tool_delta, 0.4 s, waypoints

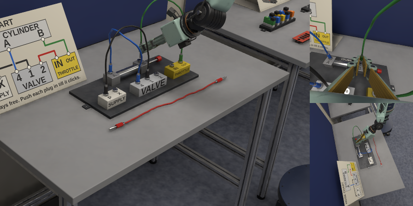R 36 859 1799, -60 63 49, 63 0 77, 12. Camera 977, 4 52 85, 100 -8 0

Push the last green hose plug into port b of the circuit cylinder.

R493500507500500500489
